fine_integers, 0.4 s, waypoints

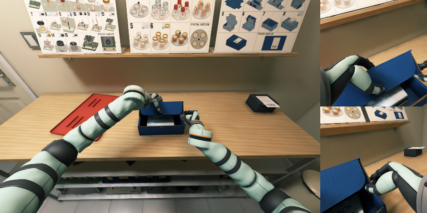R 575 -118 116, 71 51 -49, 63 -77 10, 10, tips 15 26 104, 17 49 107, 4 48 104. L 595 -1 149, 10 -50 -86, -99 -3 -10, 49, tips 13 -10 104, 18 -70 105, 3 -72 106. Base. Head 0 33. Camera 145 0 524, 77 0 -64, 0 -100 0
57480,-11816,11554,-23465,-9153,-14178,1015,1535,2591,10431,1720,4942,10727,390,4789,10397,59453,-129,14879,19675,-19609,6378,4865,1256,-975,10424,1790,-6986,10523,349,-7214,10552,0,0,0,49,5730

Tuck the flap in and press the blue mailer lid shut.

55161,-11906,12054,-23464,-9157,-14163,3260,1329,1721,10413,1723,6313,10511,390,6089,10497,58904,-160,13664,19745,-20182,7372,3406,1074,-1370,10432,1787,-6998,10523,349,-6714,10552,-5,-3,3,76,5731
